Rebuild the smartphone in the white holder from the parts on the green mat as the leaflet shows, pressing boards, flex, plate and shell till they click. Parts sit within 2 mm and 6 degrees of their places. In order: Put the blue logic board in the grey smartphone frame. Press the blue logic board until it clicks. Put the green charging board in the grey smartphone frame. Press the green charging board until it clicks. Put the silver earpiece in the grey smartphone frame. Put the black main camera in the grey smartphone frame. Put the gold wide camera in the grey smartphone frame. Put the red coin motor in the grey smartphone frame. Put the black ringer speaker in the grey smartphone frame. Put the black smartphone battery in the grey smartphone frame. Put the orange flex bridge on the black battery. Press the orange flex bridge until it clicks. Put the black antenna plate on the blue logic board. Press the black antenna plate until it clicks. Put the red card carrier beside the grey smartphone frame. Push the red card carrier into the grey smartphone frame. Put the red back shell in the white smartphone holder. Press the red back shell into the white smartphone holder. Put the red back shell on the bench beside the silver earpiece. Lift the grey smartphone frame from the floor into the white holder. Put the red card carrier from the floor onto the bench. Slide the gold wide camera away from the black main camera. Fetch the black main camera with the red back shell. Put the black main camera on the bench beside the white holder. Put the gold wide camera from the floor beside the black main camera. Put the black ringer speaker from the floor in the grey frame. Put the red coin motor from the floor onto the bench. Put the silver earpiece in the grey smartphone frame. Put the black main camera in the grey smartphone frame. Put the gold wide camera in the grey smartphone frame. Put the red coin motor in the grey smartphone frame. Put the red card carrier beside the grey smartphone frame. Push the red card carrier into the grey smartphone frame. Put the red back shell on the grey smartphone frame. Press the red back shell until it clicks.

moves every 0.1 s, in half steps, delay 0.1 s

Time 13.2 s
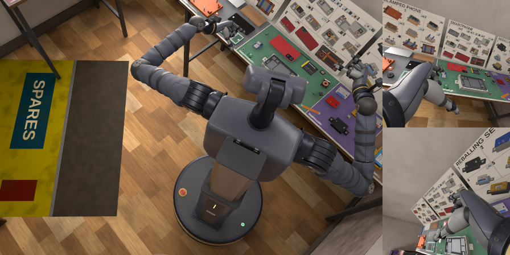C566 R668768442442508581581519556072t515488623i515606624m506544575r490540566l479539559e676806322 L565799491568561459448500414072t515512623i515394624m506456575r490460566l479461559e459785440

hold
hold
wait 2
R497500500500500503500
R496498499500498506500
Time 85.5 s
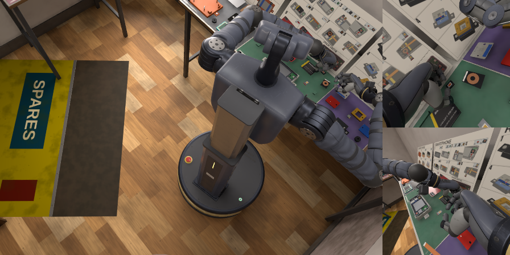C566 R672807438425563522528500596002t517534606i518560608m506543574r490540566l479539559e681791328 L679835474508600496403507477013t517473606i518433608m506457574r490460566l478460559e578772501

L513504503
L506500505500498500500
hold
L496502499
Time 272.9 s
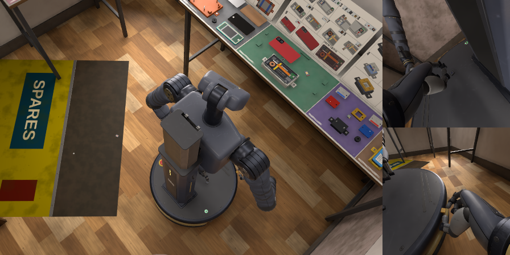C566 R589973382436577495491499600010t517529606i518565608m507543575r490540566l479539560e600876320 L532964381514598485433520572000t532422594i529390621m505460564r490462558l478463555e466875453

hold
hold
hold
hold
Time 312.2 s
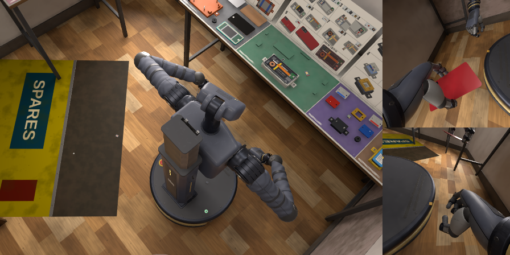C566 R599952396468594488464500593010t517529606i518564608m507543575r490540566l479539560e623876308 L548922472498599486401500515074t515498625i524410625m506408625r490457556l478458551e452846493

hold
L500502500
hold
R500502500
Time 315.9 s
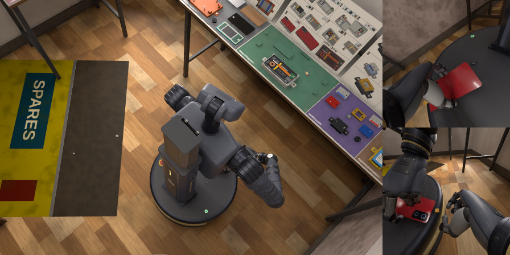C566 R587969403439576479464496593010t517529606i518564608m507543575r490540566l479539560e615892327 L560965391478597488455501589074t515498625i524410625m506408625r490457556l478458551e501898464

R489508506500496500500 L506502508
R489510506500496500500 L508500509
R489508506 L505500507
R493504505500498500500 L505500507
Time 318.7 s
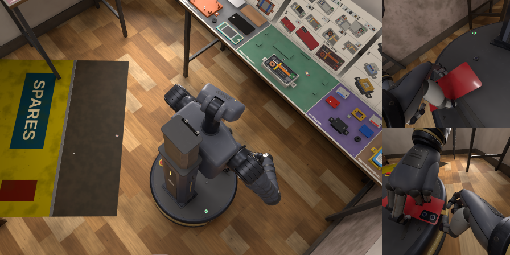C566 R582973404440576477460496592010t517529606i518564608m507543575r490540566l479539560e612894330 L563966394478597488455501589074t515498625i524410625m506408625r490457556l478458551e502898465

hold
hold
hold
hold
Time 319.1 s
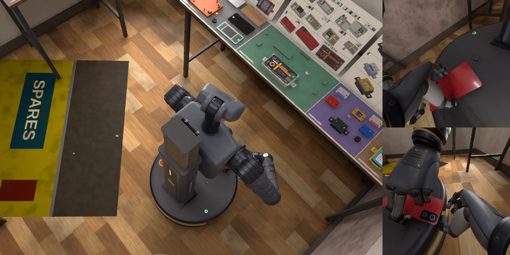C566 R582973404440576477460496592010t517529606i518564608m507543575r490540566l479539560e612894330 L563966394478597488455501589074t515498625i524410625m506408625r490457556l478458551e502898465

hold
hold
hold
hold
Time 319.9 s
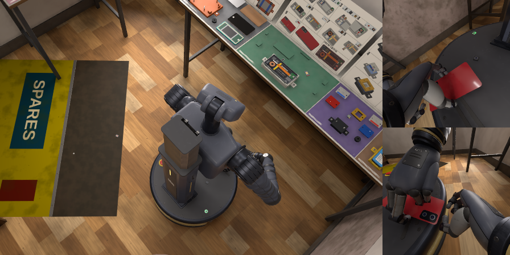C566 R582973404440576477460496592010t517529606i518564608m507543575r490540566l479539560e612894330 L563966394478597488455501589074t515498625i524410625m506408625r490457556l478458551e502898465

Ri501495500
Ri500496500
Rt500501500i500497500
Rt500502500i500498500
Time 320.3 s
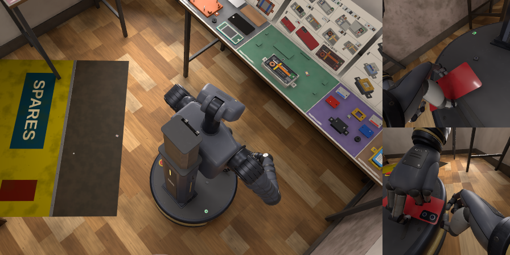C566 R582973404440576477460496592002t517534606i518558608m507543575r490540566l479539560e612894330 L563966394478597488455501589074t515498625i524410625m506408625r490457556l478458551e502898465

Rt500503500
Rt501500499i501497499m500500499l500500499
Rt500499500i500499500l501500500
Rt500500499i500499499l501500500
Rt500502500i500501500
Ri500501500m500500501
Rt500501501
hold
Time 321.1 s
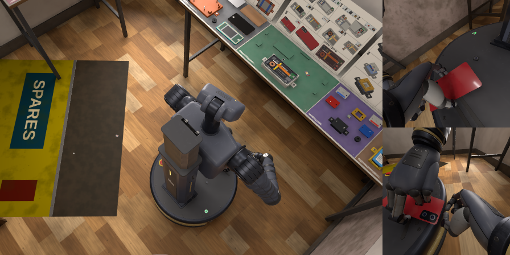C566 R582973404440576477460496592000t518537606i519556608m507543574r490540566l479539559e612894330 L563966394478597488455501589074t515498625i524410625m506408625r490457556l478458551e502898465

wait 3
R505492507t500494500i499506500 L486494498500498500500
R511484512498498499500t500491501i499509500 L473484495500496500500
R512478513 L467476487499490502500
R511480512500496500500t500496500 L467470477498484506500
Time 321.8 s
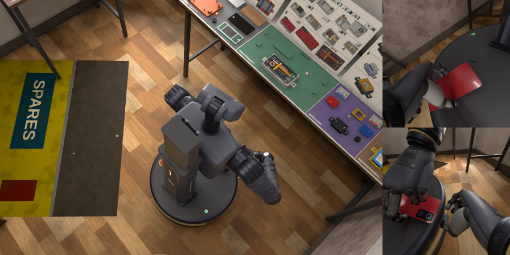C566 R584972405440576477460496591005t518532607i518562608m507543575r490540566l479539559e613894331 L560964393478597487454501589074t515498625i524410625m506408625r490457556l478458551e499898466

R512480513 L465466467490478518500
R512482513500498500500 L468466461481472528500
R508490507500498500500 L469470457474470536500
L466472451468470539500
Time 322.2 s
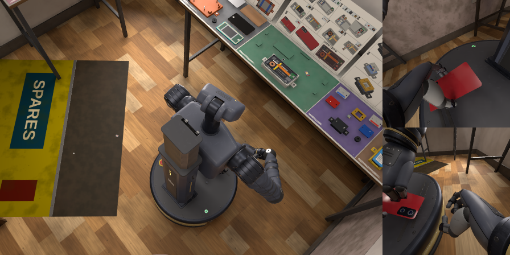C566 R586968408441577475458497591011t518528607i518565608m507543575r490540566l479539559e616893332 L552957386469592476440501580074t515498625i524410625m506408625r490457556l478458551e492898464

R499498502 L467476450463470539500
L468478448460470539500
R500500500 L471480451457470537500
L471486451455472535500
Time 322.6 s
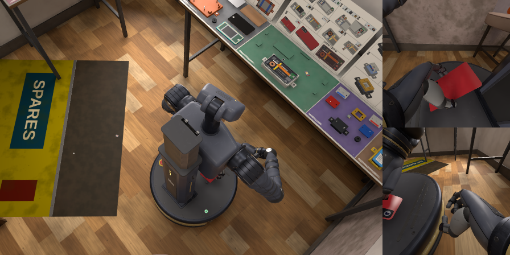C566 R586967408441577475457496590011t518528607i518565608m507543575r490540566l479539559e616893333 L545951375454570446424500565074t515498625i524410625m506408625r490457556l478458551e485900459

L473492455454474531500
L477498456458476527500
L481506462470482519500
L484512470484488510500
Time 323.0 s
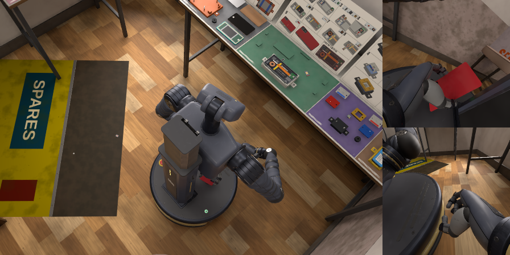C566 R586967408441577475457496590011t518528607i518565608m507543575r490540566l479539559e616893333 L539948364455537419413499548074t515498625i524410625m506408625r490457556l478458551e476901450

L490510484492494503500
L497504495
hold
hold
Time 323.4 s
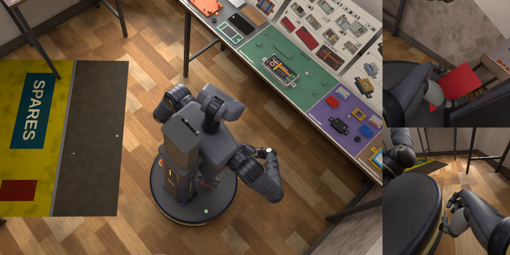C566 R586967408441577475457496590011t518528607i518565608m507543575r490540566l479539559e616893333 L537949359458527414410499544074t515498625i524410625m506408625r490457556l478458551e474902445

L500508500
L500514500
L500516500
L500516500
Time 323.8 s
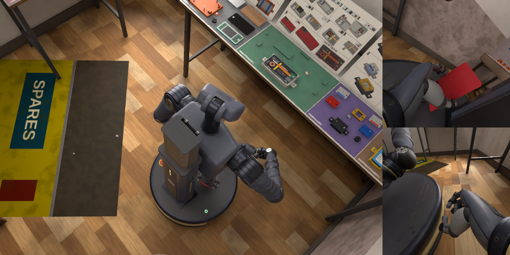C566 R586967408441577475457496590011t518528607i518565608m507543575r490540566l479539559e616893333 L537951359458528414410499544074t515498625i524410625m506408625r490457556l478458551e475902444

L502510504
L505504507
L505500510500502500500
L505500510501504498500
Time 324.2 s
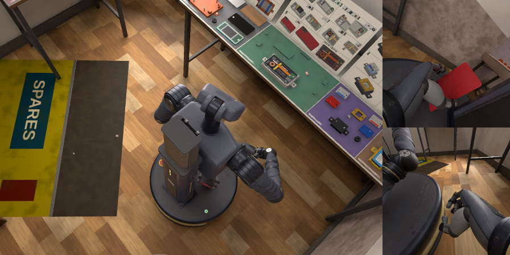C566 R586967408441577475457496590011t518528607i518565608m507543575r490540566l479539559e616893333 L538953360458528414410499544074t515498625i524410625m506408625r490457556l478458551e475902444

L505500510505504497500
L505500510508504497500
L506500511511506494500
L508500512512506492500
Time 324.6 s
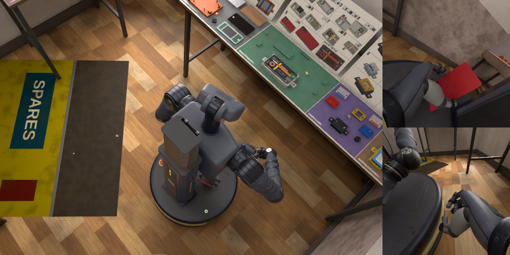C566 R586967408441577475457496590011t518528607i518565608m507543575r490540566l479539559e616893333 L539953362456532416412499547074t515498625i524410625m506408625r490457556l478458551e477902446

L507502514515508492500
L507502514515508492500
L507502514514508491500
L505502512512506492500
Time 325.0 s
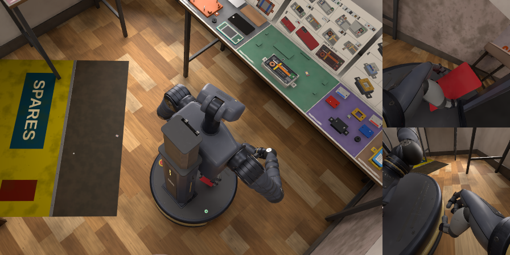C566 R586967408441577475457496590011t518528607i518565608m507543575r490540566l479539559e616893333 L540954366453544423414499552074t515498625i524410625m506408625r490457556l478458551e479902450

L507502514512506492500
L508502515514508491500
L508504515514508491500
L509506514514508491500t498491500i498507500m501502500e515498519
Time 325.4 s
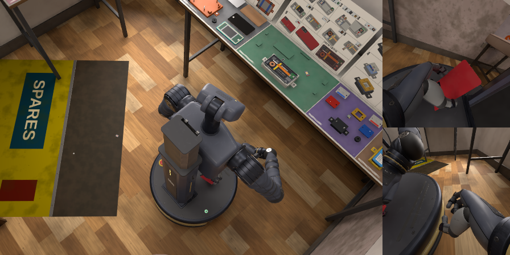C566 R586967408441577475457496590011t518528607i518565608m507543575r490540566l479539559e616893333 L542954369453554430417500556074t517498625i525409625m506409625r490457556l478458551e481901453

L508506515514508491500
L510506516514508491500
L508506515514508491500m499502500
L508508515512508489500
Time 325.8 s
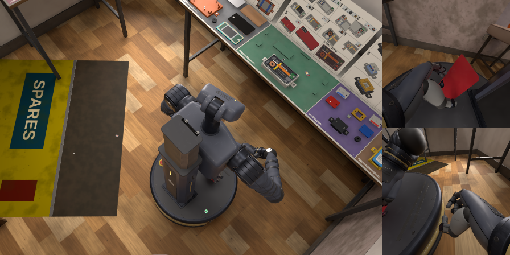C566 R586967408441577475457496590011t518528607i518565608m507543575r490540566l479539559e616893333 L543956372453563439421500561073t516497624i524409625m507410625r490457556l478458551e484901456

L507508514512508489500
L507508514512508489500
L508508515512510489500
L507508517512510489500t498493500i500506501
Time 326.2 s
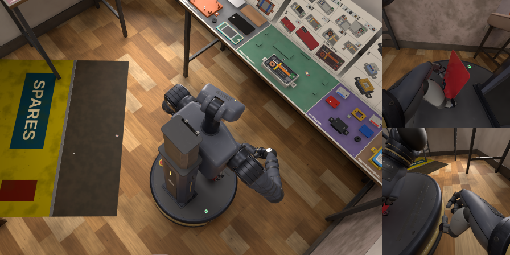C566 R586967408441577475457496590011t518528607i518565608m507543575r490540566l479539559e616893333 L545957375455572447424500565071t515496624i524409625m506411625r490457556l478458551e486900458

L508508515512508489500t499493500i500508501m500501500
L508508515512508489500t500496500i500505500r500501501l500501501
L510508516512510489500t498497500r500501503l500501502
L510508516512510486500t497498500i499504500m500499500r500501504l501501503
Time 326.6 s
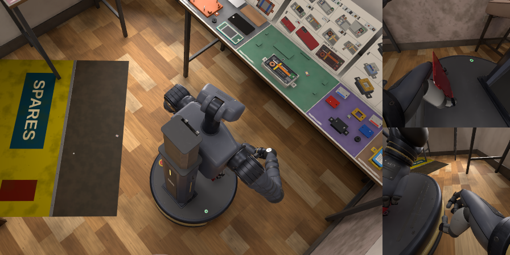C566 R586967408441577475457496590011t518528607i518565608m507543575r490540566l479539559e616893333 L547959379458580457429500570067t517494624i524411625m506412625r490457556l478459552e488900460

L510510516512510486500r500501504l501501503
L510510516512510486500t496497500i499503500r500501503l501501503
L512510516512510486500t497497500m500499500r500501503
L512510516511510488500l500501502
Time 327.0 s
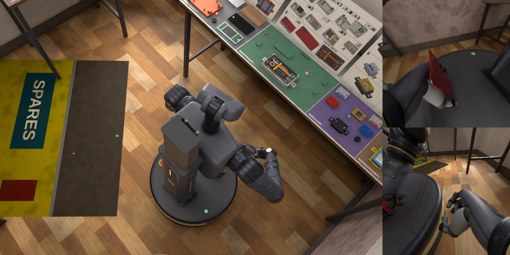C566 R586967408441577475457496590011t518528607i518565608m507543575r490540566l479539559e616893333 L550961383463587467434501575070t517496624i524411625m506411625r490459561l479460556e490900462

L511510515511510488500r500500502
L510512516509512487500l500500501
L511512518510512485500t498497500r500500501l500500501
L511512518510512485500
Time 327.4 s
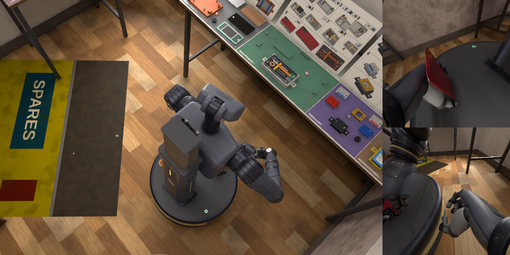C566 R586967408441577475457496590011t518528607i518565608m507543575r490540566l479539559e616893333 L552963386469592476441501580070t515496624i524411625m506411625r490459563l479461557e493899463

L511510515509510487500t500501500i500499500r500500502l500500502
L514508515508510488500t500501500
L511506512505508491500i500498500
L506502505502504494500r500501501
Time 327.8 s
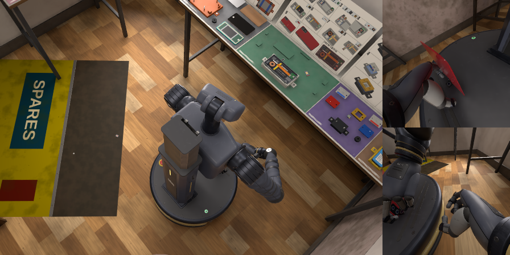C566 R586967408441577475457496590011t518528607i518565608m507543575r490540566l479539559e616893333 L555965390476596484447501585069t515495624i524412625m506411625r490459565l478461559e494899464

hold
L498500499500500500500
R502496494499502502500t499497500i499503500 L500500500
R514480478497512503500
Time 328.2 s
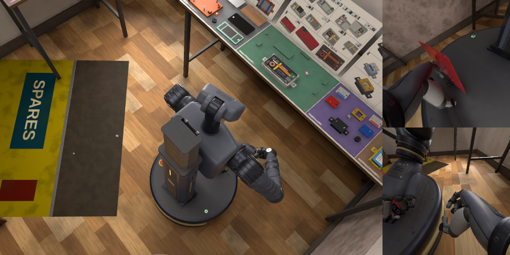C566 R586967408441576475457496590011t518528607i518566608m507543575r490540566l479539559e616893333 L556966391477596485448501585069t515495624i524411625m506411625r490460566l478461559e495898465

R526464459495522509500t500498500
R534448440494532513500
R532436430493542517500
R512430428494550522500
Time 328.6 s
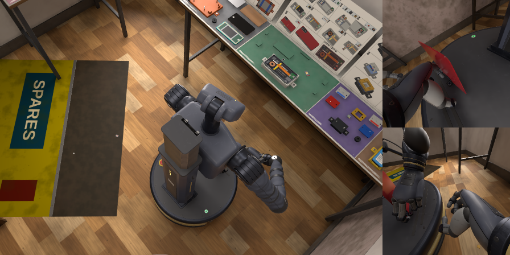C566 R592958398432571484475498597015t517526607i517568608m507543575r490540566l479539559e617888320 L556966391477596485448501585069t515495624i524411625m506411625r490460566l478461559e495898465

R487430436499554526500
R460434449503556527500
R441440458506558527500e447444400
R430444465506556527500
